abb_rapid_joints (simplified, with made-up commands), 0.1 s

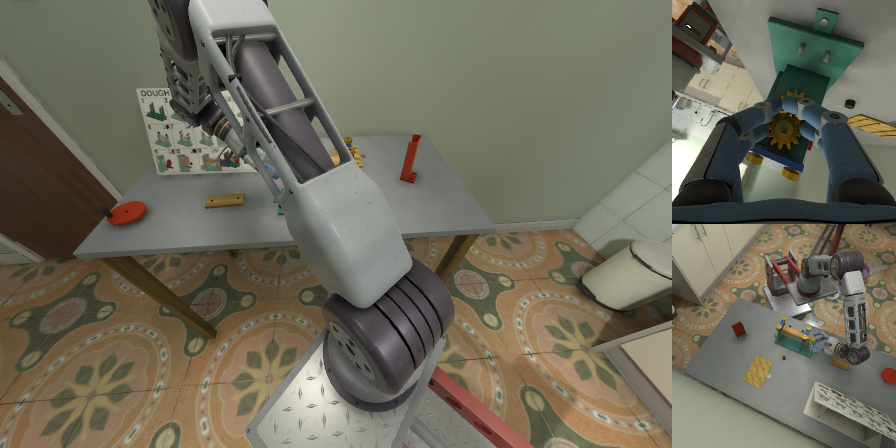R joints 11 43 84 -27 98 34, 763 -201 120, -72 -32 -62, 63 -68 -38, 0, tips 18 -8 146, 18 5 146, -18 27 147, -18 -28 147. Torso joints 308. Base. Head -51 47. Camera 291 128 480, 43 -53 -73, -78 -62 0
MoveAbsJ [10.7,43.3,84.0,-27.1,98.2,33.7], v10, fine, tool0;
g_MoveTo 0.0;
Set_thumb [18.1,-8.0,146.0];
Set_index [18.4,5.0,146.0];
Set_middle [-18.4,27.2,146.7];
Set_ring [-18.4,-27.5,146.6];
Set_torso [307.8];
Set_base [0.0,0.0,0.0];
Set_head [-51.4,46.8];

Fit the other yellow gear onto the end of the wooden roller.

MoveAbsJ [10.3,41.4,86.7,-28.4,94.7,37.6], v150, fine, tool0;
Set_thumb [18.1,-5.9,145.2];
Set_index [18.4,0.8,144.7];
Set_middle [-18.4,22.2,145.7];
Set_ring [-18.4,-22.5,145.6];
Set_head [-51.3,46.8];
